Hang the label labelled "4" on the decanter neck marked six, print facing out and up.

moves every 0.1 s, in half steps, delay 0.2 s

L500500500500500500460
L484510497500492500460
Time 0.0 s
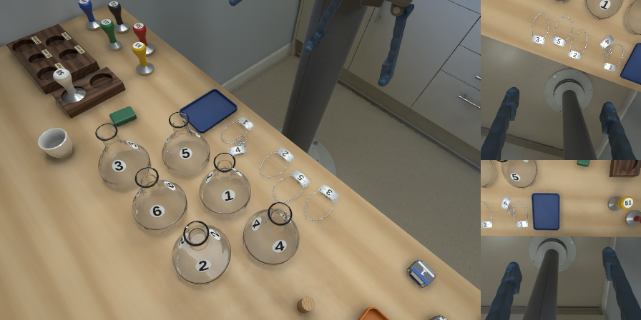C557 R491573401500600500420500560124e438515466 L553579353500600500420500560124e629522319

L458528495500482500460
L429548491500470500500
L409562487500460500460
L399570485500456502460
L397578485498454502463
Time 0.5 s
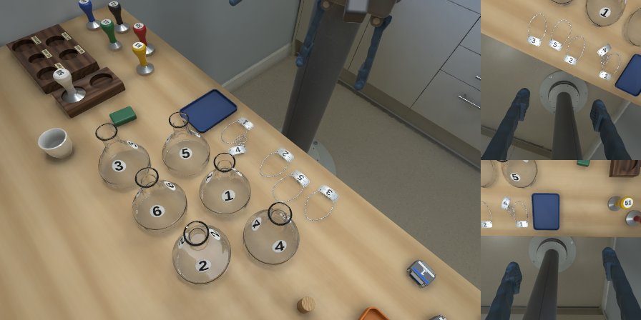C557 R491573401500600500420500560124e438515466 L543586351501600501412500547084e619526318

L401584487498452502500
L407590489498452502500
L415596488498452502500
L421604490498452502500e435580521
L429608489498452502500
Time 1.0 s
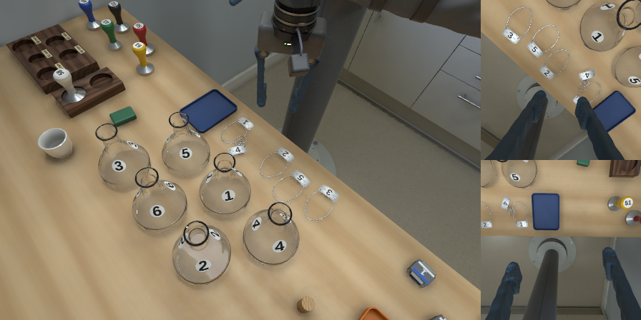C557 R491573401500600500420500560124e438515466 L522605349501600501401501513047e600538320

L437612491498454502500
L449606492498456502500
L460596495498462502500
L474570496498472504500
hold
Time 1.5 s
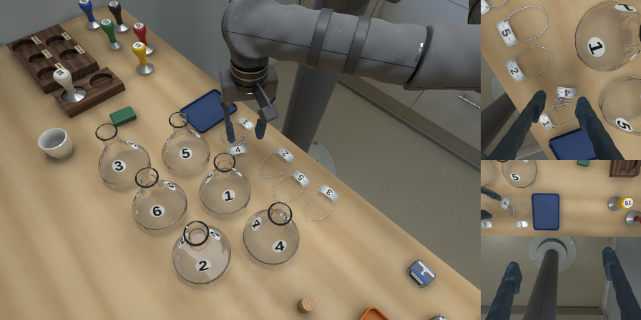C557 R491573401500600500420500560124e438515466 L509628347501600500402502479047e589555326

hold
hold
L500504500500500500500
L500524500
L500546500
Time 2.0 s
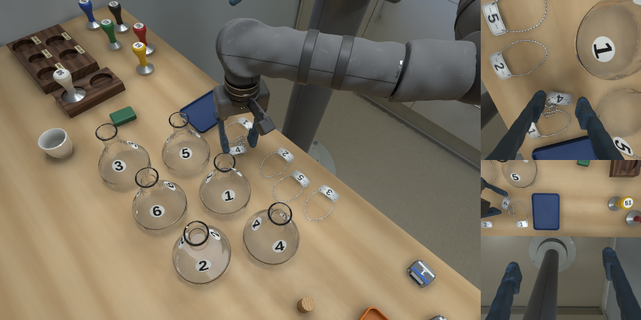C557 R491573401500600500420500560124e438515466 L508633346500600500404500472047e588558327

L502548502
L500536500
L500518500
hold
L500506500500500500490
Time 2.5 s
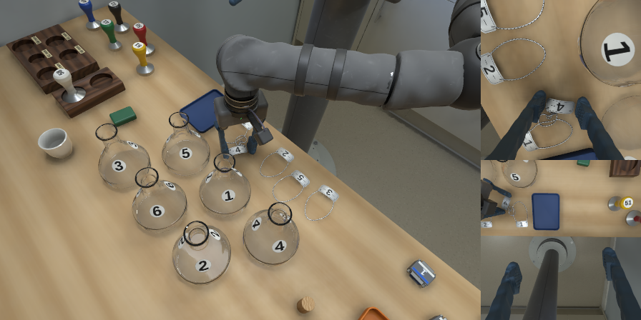C557 R491573401500600500420500560124e438515466 L508640347500600500404500472047e588562328

L500506500500500500490
L500506500500500500490
hold
L500506500500500500490
hold
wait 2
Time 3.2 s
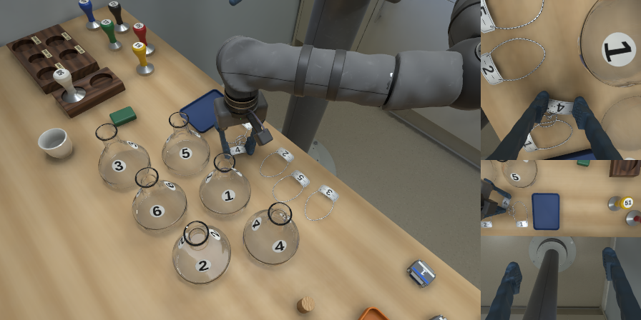C557 R491573401500600500420500560124e438515466 L508640347500600500404500472038e588562328

hold
L500504500500500500507
Le502510502
hold
hold
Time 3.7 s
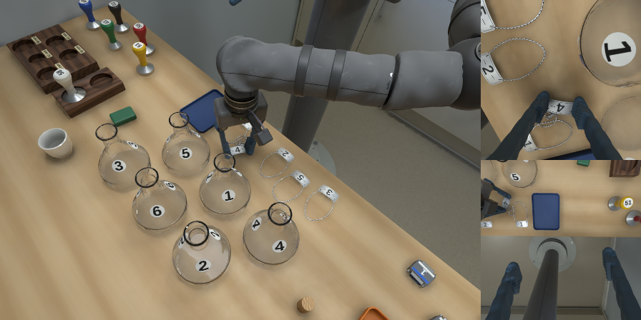C557 R491573401500600500420500560124e438515466 L508640347500600500404500472036e588563328

hold
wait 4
L498472498
L498438496500496500500
L495402492502478502500
L498396494506460502500
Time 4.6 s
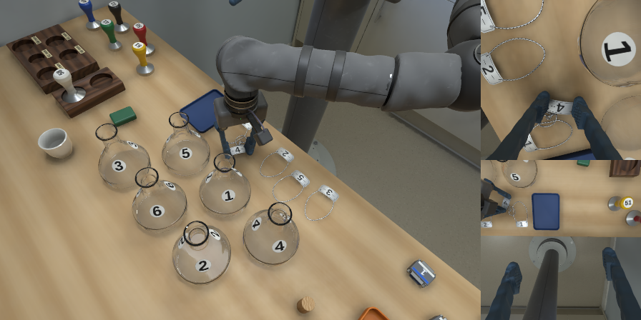C557 R491574401500600500420500560124e438515466 L507638346500600500404500472035e588561327

L498424494506462502500
hold
L500490500
hold
hold
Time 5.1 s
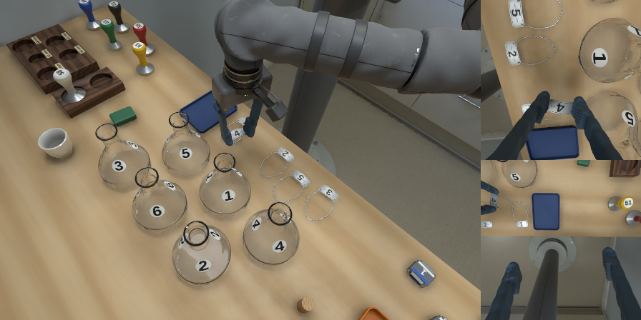C557 R491573401500600500420500560124e438515466 L507622345499600503411500454035e589554325

hold
hold
hold
hold
hold
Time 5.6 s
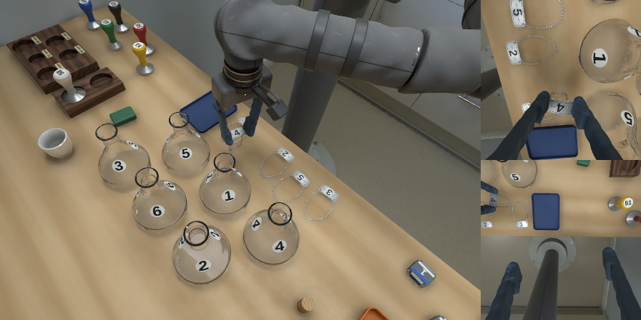C557 R491573401500600500420500560124e438515466 L507622345499600503412500453035e589554325

hold
L498462496504472502500
L498422494506444506500e514486493
L493392490509424507500
L493388490509420509500
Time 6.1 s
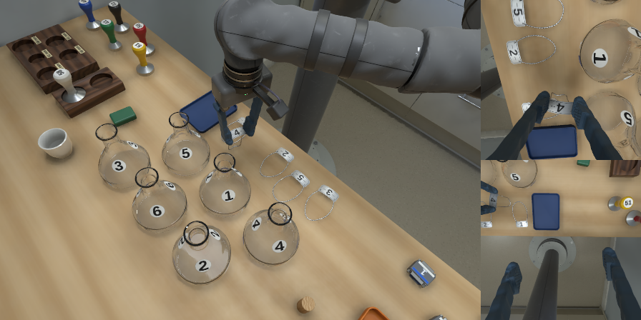C557 R491574401500600500420500560124e438515466 L507619345498600504416500446035e590553325

L489390489509420509500
L487392487507420510500
L476396480505420510500
L464406469503420512500e482474503
L449426454503420512500e469482510
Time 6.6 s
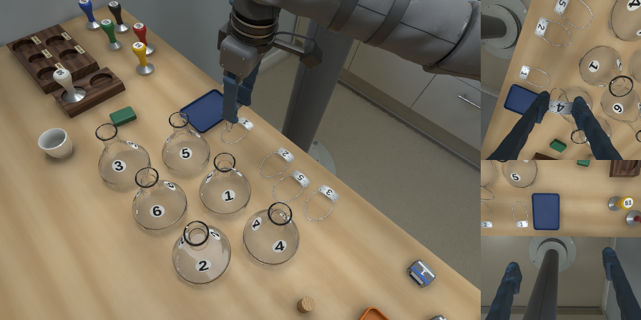C557 R491573401500600500420500560124e438515466 L504594343487599505462500408035e592547323

L436446440501420512500
L427472431499420512500e455476517
L420488426495420512500e453468519
L418500424493420513500e448464524
L418504422491420513510e440460530
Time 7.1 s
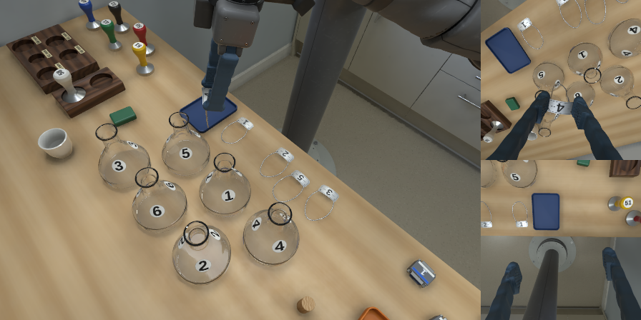C557 R491573401500600500420500560124e438515466 L492581331479598496522501403035e584541326

L416504422491420513500e429460541
L416506422489422511500e416460554
L418510422491432509490e405472569
L422518425490444507490e396484586
L440546440492462505500e415506576
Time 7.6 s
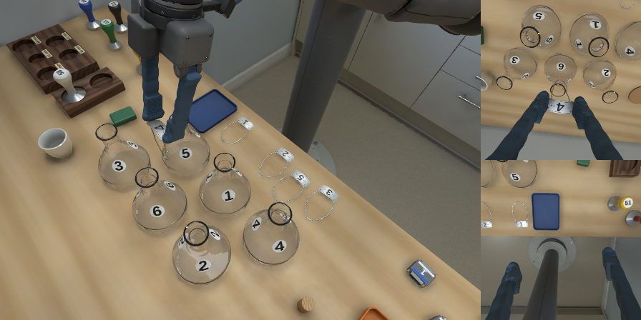C557 R491573401500600500420500560124e438515466 L474582314480596478574500433045e566533337

L461584463492480503500
L483604481
L493602492496500502500
L498570496
L500536500
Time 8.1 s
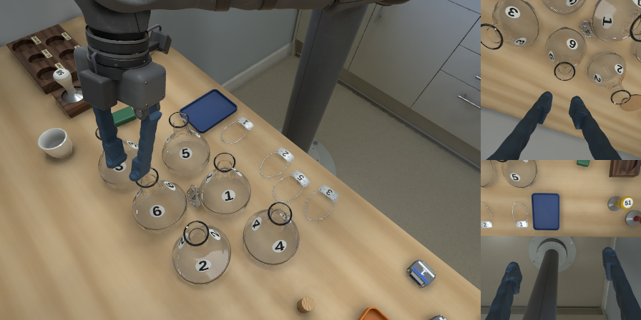C557 R491573401500600500420500560124e438515466 L464596305484594471587500451034e554539348

hold
L500504500
hold
hold
hold
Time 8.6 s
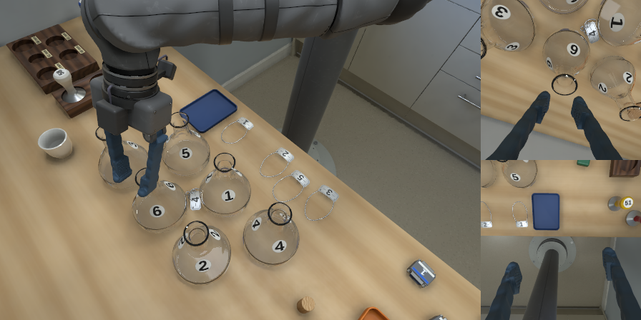C557 R491573401500600500420500560124e438515466 L464603304483594470587500451034e555542347

L506488504504526498465
L513476509506552496500
L523468512508572493500
L529472516507578491500
L534482520509578489500
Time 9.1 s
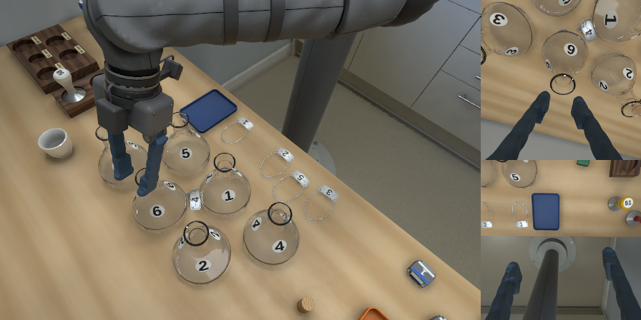C557 R491573401500600500420500560124e438515466 L465600305480595475576500435034e560540342

L537490519507578489500
L540496521507576489500
L542500521505578490500
L542506521503578488500
L539512519501578488500
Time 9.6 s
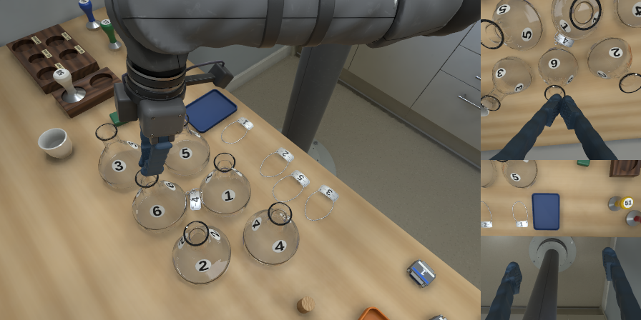C557 R491573401500600500420500560124e438515466 L473597309477597493527499404000e569538335

L535518517499578488500
L531524514499578488500
L525532512497578488500
L521538509497576488500
L514542505495576488500
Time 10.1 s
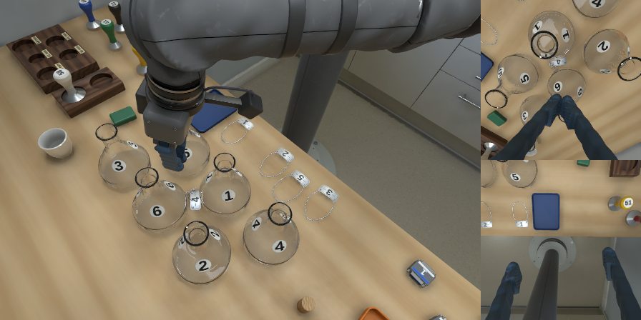C557 R491573401500600500420500560124e438515466 L481601313485599504468499405000e570537334

L510544501493578490500
L504544502491578491500
L502544500489578493500
L500542500489578493500
L500546500490574495500
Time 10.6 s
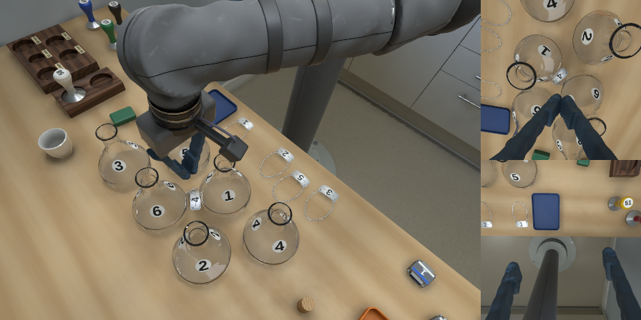C557 R491573401500600500420500560124e438515466 L483610314496600505421500439000e564539339

L500566498494552496500
L500586500496528498500
L500588500
L500574500
L500550498
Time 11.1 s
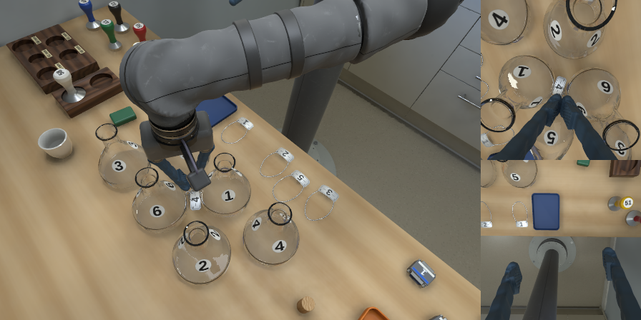C557 R491573401500600500420500560124e438515466 L483624314500600500403501476000e560546343

L500530500500500502512
hold
hold
hold
hold
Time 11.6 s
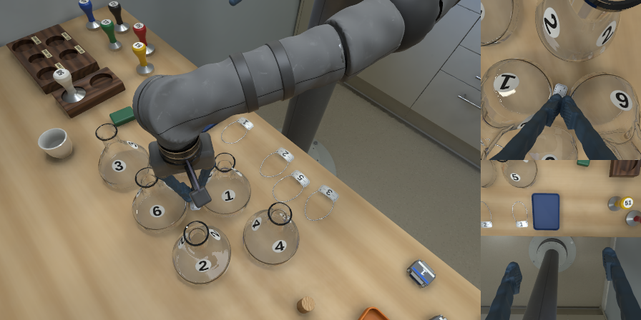C557 R491573401500600500420500560124e438515466 L483633314500600500403500476003e560550344

hold
L500500500500500500509
hold
L502500500500500500509
hold
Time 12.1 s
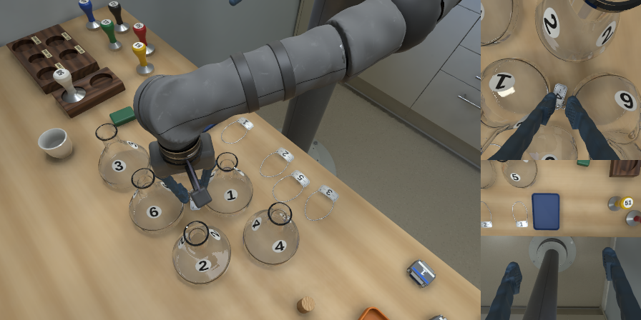C557 R491573401500600500420500560124e438515466 L483632314500600500403500476021e560550344

L502500500
hold
L502498500500500500510
hold
hold
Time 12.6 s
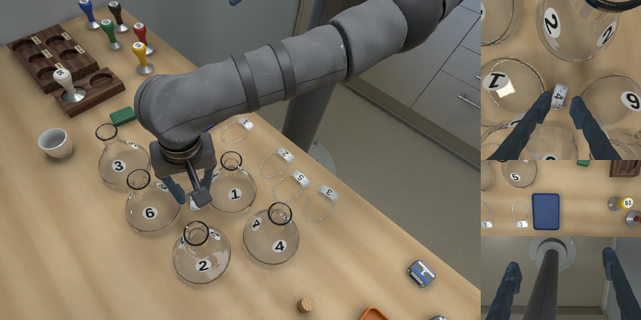C557 R491573401500600500420500560124e438515466 L483632314500600500403500476034e560550343

hold
L500498500500500500512
Le500506500
hold
hold
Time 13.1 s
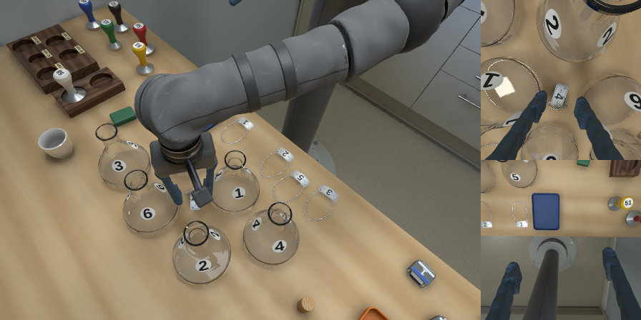C557 R491573401500600500420500560124e438515466 L484632314500600500403500477051e560550343

hold
hold
L500500502500500500478
hold
hold
hold
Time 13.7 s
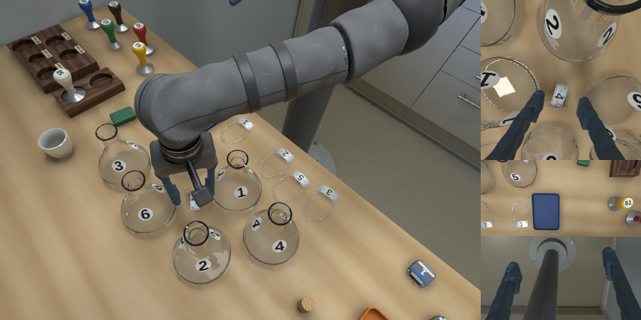C557 R491573401500600500420500560124e438515466 L484632314500600500403500476051e561551343

hold
hold
L502508496500506500500
L503520490500516500500
L505532488500522500500
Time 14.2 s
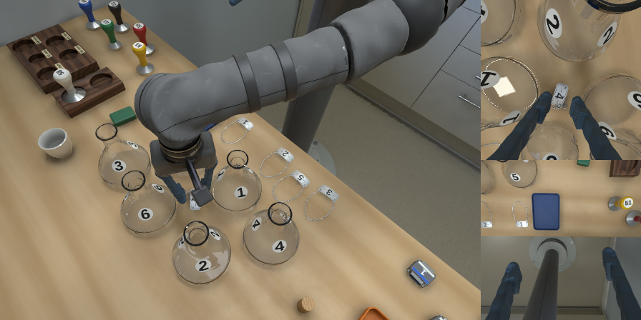C557 R491573401500600500420500560124e438515466 L484632314500600500403500477029e561551343

L503536490500522500500
L504534494500516500500
L502530496
L502522498
hold
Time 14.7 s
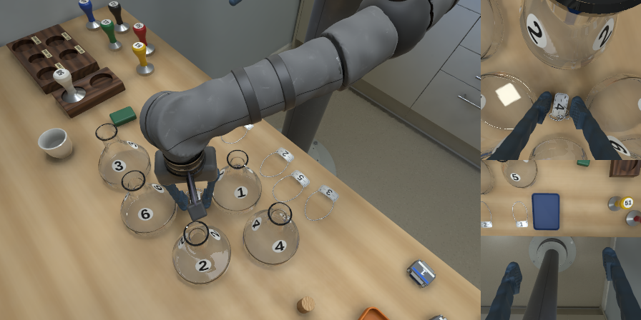C557 R491573401500600500420500560124e438515466 L485639312500600501400500490029e559555346

hold
L498504500498500500490
L498504500498500500490
L498504500500500500490
hold
L500502500500500500493
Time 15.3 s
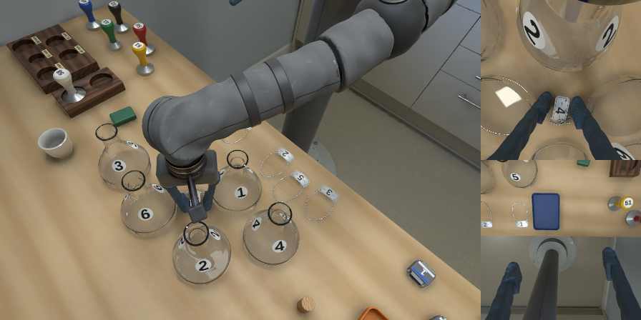C557 R491573401500600500420500560124e438515466 L485640312500600500400500491023e558556346

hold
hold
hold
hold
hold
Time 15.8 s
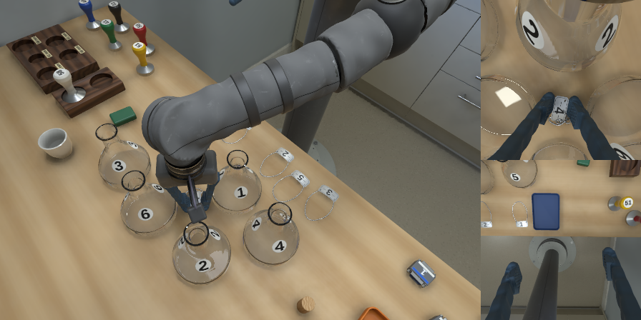C557 R491573401500600500420500560124e438515466 L485640312500600500400500491020e558556346

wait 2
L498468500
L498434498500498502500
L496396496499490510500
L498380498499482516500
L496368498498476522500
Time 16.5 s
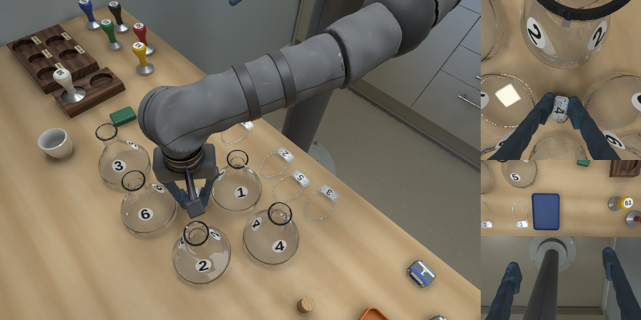C557 R491573401500600500420500560124e438515466 L484631312498600499401498489021e562550341

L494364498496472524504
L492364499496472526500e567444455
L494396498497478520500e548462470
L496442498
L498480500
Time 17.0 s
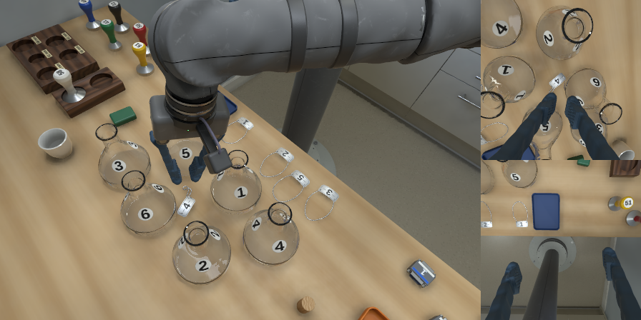C557 R491573401500600500420500560124e438515466 L483603311481598493407480471015e577536329

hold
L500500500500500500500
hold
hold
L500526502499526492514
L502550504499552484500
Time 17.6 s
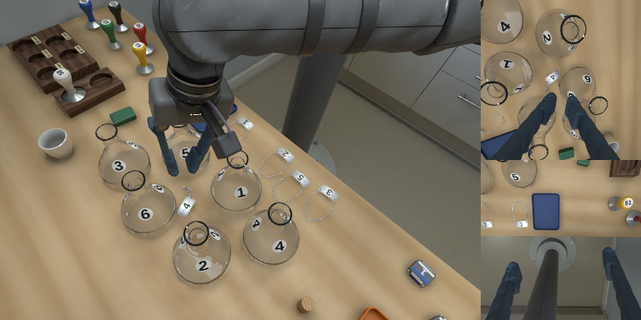C557 R491573401500600500420500560124e438515466 L482600311480598493407479469015e578536329

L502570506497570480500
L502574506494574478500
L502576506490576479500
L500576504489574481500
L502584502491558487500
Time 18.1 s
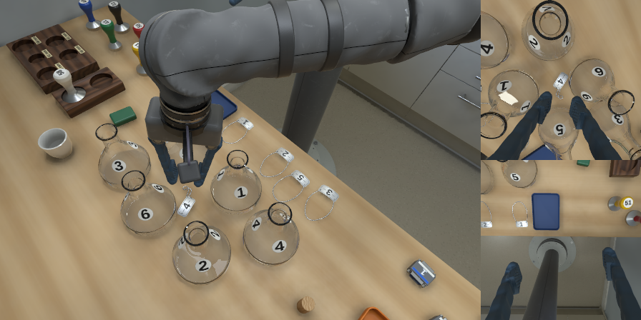C557 R491573401500600500420500560124e438515466 L483614312491600497402492515029e569540335

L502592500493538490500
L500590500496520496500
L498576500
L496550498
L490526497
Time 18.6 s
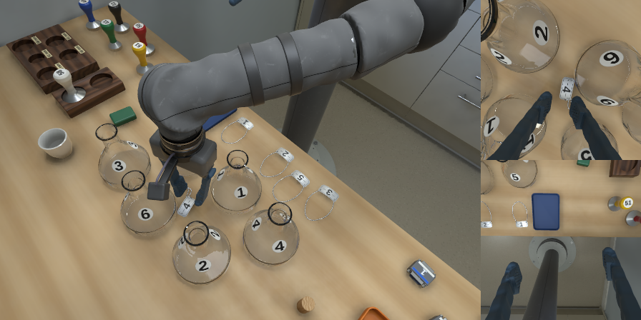C557 R491573401500600500420500560124e438515466 L483633313497600495410500543029e563549341

L486510497
L484502495
L484500495
L484500495
hold
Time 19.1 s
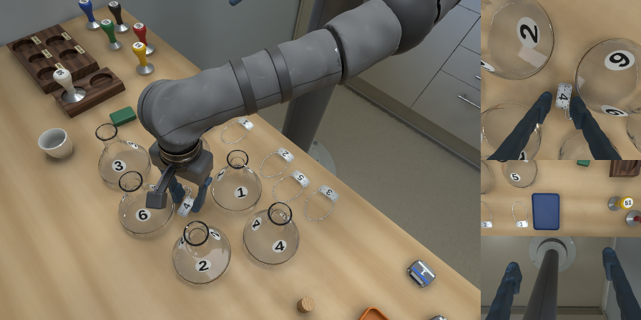C557 R491573401500600500420500560124e438515466 L480636312497600494410500543029e558552345

L494500498
hold
hold
hold
L502508502
L506516502
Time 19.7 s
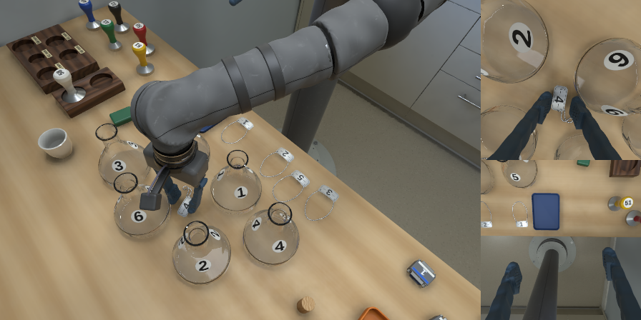C557 R491573401500600500420500560124e438515466 L479636311497600494410500543029e556552348

L506526502
L504526500
hold
L500508500
hold
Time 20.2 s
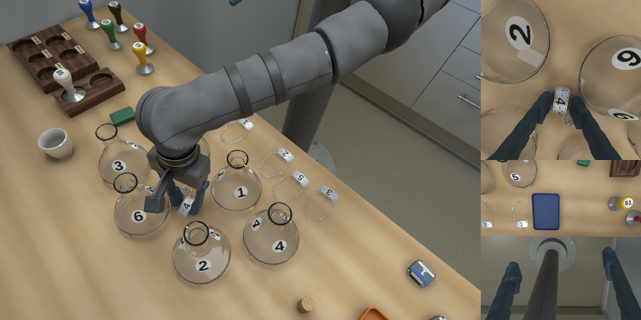C557 R491573401500600500420500560124e438515466 L480640312497600494410500543029e556555348

L500504500500500500487
hold
hold
hold
hold
hold
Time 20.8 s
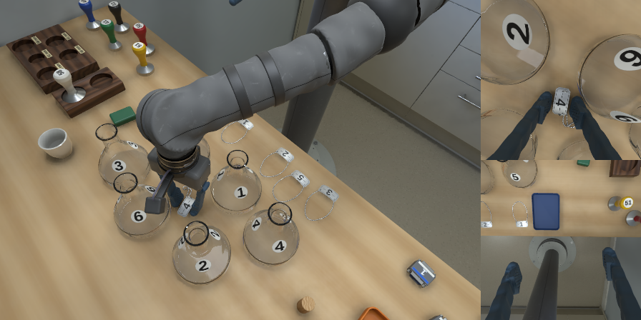C557 R491573401500600500420500560124e438515466 L480640312497600494410500543024e556555348

hold
L502504500500500500496
hold
L502506500
hold
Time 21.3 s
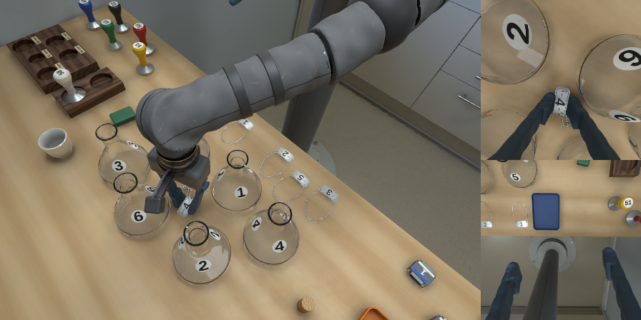C557 R491573401500600500420500560124e438515466 L480640312497600494410500543016e556554348

hold
L502496500
L502486500
L502484500
L500486500500500500515
hold
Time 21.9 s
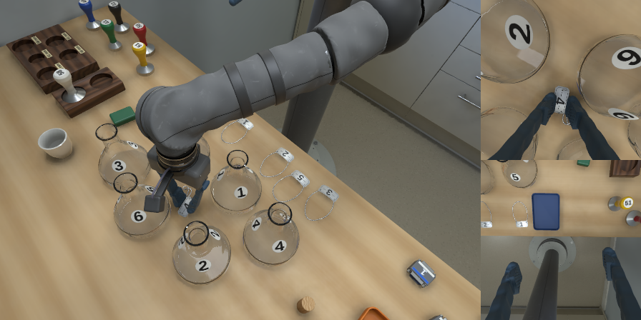C557 R491573401500600500420500560124e438515466 L480638312497600494410500543015e557553347

L500498498
hold
hold
hold
hold
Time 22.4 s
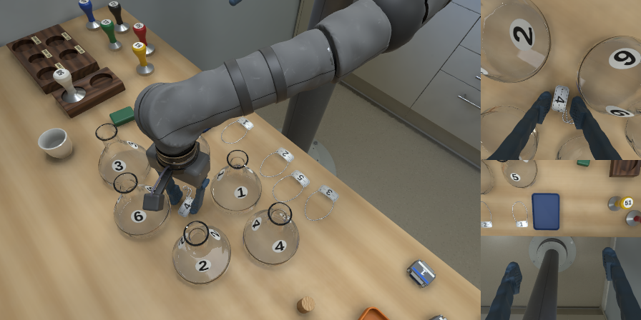C557 R491573401500600500420500560124e438515466 L480637312497600494410500543030e557553347

hold
L502508500500504500500
L504516498502506500500
L504520498
L500516498
L498510500
hold
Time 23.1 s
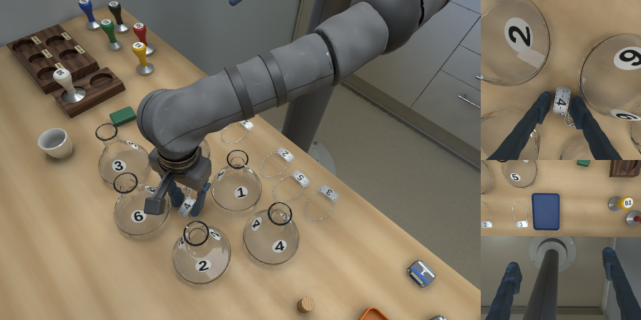C557 R491573401500600500420500560124e438515466 L480640311497600495411499546030e556555348

hold
hold
L500504500500500500490
L500504500500500500490
L500504500500500500490
L500504500500500500490
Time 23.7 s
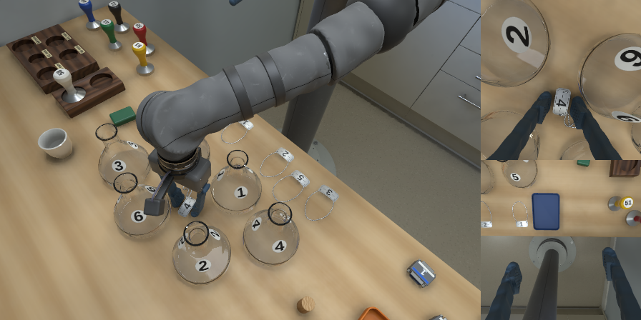C557 R491573401500600500420500560124e438515466 L480640311497600495411500546027e556555349

L500504500
hold
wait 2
L500496502
L502488502
L506478504
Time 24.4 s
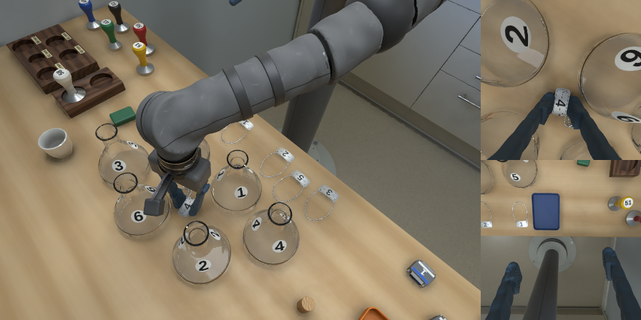C557 R491573401500600500420500560124e438515466 L480640311497600495411500546020e556555349

L510470503
L508476505
hold
L502498502500500500500
hold
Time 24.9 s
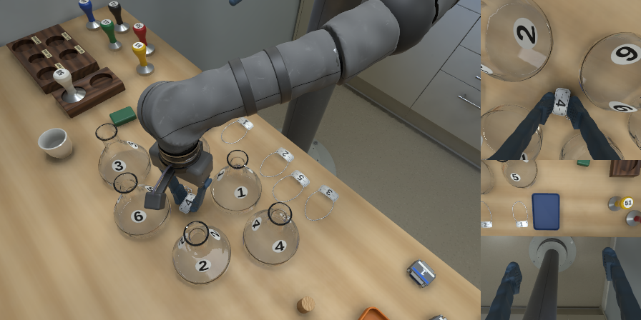C557 R491573401500600500420500560124e438515466 L482636312497600495411500546020e560551344

hold
hold
hold
L498468500
L496434498500496502500
L494400498505480508500
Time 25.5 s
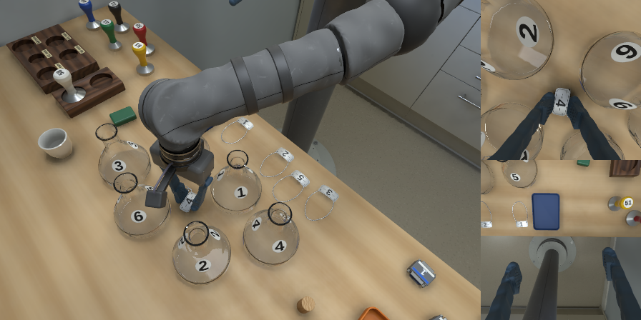C557 R491574401500600500420500560124e438515466 L482635312497600494411500546020e560551343

L494386500509460515500e545446457
L492376499510448521500
L492372499508442526500
L488370499504442526500
L484374497504442526500
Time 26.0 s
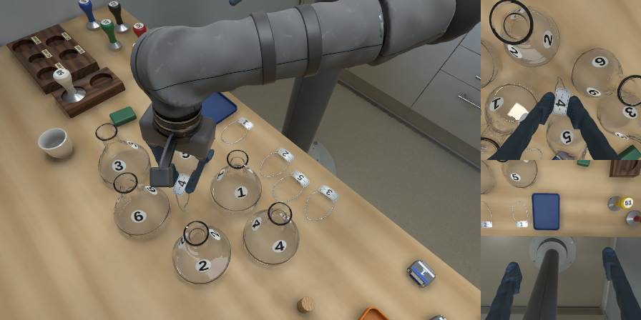C557 R491573401500600500420500560124e438515466 L480610312487599496403488519020e569538334

L471378492502442526500
L453388485498442526500
L426414475494442527500
L402446469492442525500
L387484464490442525500
